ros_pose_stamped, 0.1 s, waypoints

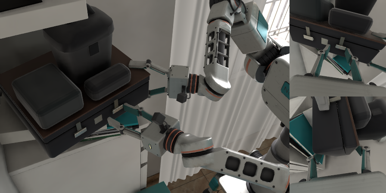R 689 -248 167, 82 -57 -5, 4 -3 100, 109. L 784 -123 159, 44 -87 -21, -89 -45 0, 58. Camera 973 430 864, -30 -62 -73, -91 42 1
right_pose: {position: {x: 0.6893, y: -0.2477, z: 0.1665}, orientation: {x: 0.641, y: 0.336, z: 0.319, w: 0.612}}
right_gripper: {position: 0.1085}
left_pose: {position: {x: 0.7837, y: -0.1225, z: 0.1587}, orientation: {x: 0.661, y: -0.408, z: 0.535, w: 0.331}}
left_gripper: {position: 0.0581}

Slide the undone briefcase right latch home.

right_pose: {position: {x: 0.6893, y: -0.2479, z: 0.1659}, orientation: {x: 0.644, y: 0.336, z: 0.321, w: 0.608}}
right_gripper: {position: 0.0991}
left_pose: {position: {x: 0.7883, y: -0.1214, z: 0.1586}, orientation: {x: 0.660, y: -0.409, z: 0.535, w: 0.332}}
left_gripper: {position: 0.0580}
